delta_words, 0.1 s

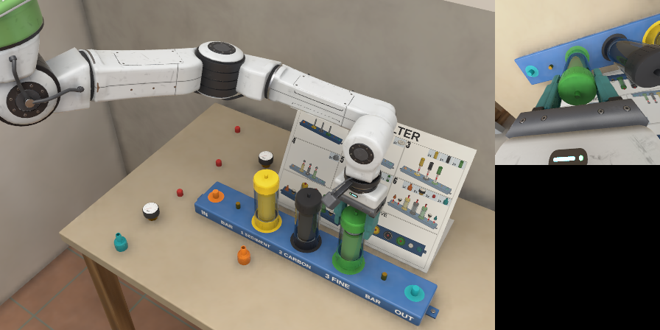R 198 839 726, 0 100 0, -77 0 63, 59. Base. Camera 1002, -2 68 74, 100 3 0

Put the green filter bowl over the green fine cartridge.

R right 1 down 1 away 1 cw 30 close 4 B500500500
